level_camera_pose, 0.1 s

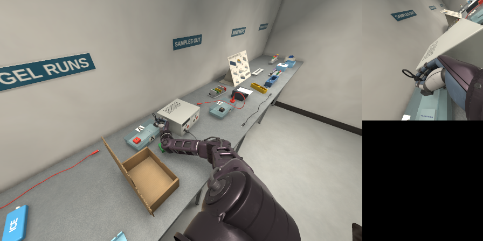R -146 512 597, -80 3 59, 59 -1 80, 6, tips 13 29 105, 22 48 105, 3 48 105, -8 36 47, -19 35 43. Base. Head -50 40. Camera 614, 0 65 76, 100 0 0
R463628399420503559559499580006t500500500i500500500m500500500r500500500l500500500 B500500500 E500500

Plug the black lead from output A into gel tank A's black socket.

R463629399420503559559499580000t503528486i496485493m501487493
